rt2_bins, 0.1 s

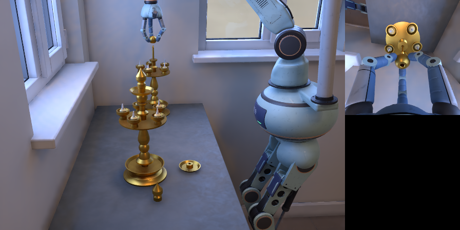R 531 -214 361, -1 -1 -100, 93 -35 -1, 30, tips 0 -23 146, 20 11 146, -21 12 146. Base. Camera 525 1345 648, -5 -92 -39, -100 5 -1

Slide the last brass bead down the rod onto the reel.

0 128 128 126 128 128 128 228 128 128 128 128 128 128 128 128 128 128 128 128
